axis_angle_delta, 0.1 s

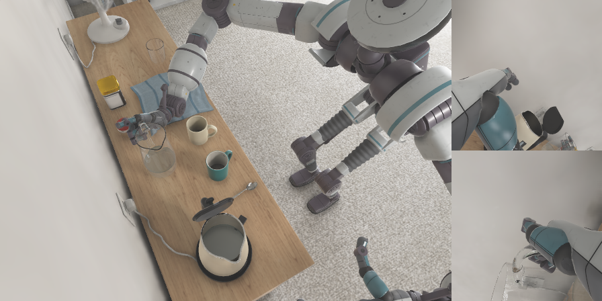R 867 -190 164, 21 88 42, 98 -17 -13, 0, tips 71 123 96, 32 61 87, 7 63 83. L 618 424 313, 20 -96 -17, -98 -21 0, 119, tips 21 44 130, 30 -160 131, 6 -160 132. Camera 870 424 1011, -23 -45 -86, -89 46 0

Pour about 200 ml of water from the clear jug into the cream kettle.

right position: 0.0 0.1 0.8; rotation: -0.91 -0.36 0.20 0.3; thumb: 0.0 0.0 0.0; index: 0.1 0.0 -0.4; middle: 0.0 0.0 -0.4
left position: 0.0 0.0 0.0; thumb: 0.0 0.0 0.0; middle: 0.0 0.0 -0.1
